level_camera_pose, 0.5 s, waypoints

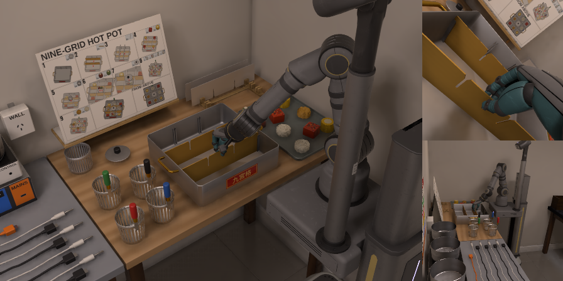R -5 1035 1241, -3 100 7, -55 -7 83, 0, tips 11 33 105, 20 46 105, 5 46 105. Base. Camera 1109, -2 62 78, 100 3 0
R499759560497600507445493583000t500500500i500500500m500500500 B500500500

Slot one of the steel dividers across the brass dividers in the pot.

R499759560496600507445492583014t501492500i501507500m500507500
